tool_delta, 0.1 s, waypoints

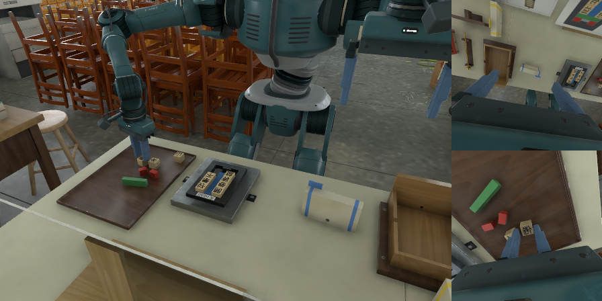R -259 497 755, 0 100 0, -79 0 61, 29. L 240 191 424, 0 100 0, -91 0 42, 110. Base. Camera 538, -1 54 84, 100 2 0

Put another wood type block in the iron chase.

R500500502 B500500500
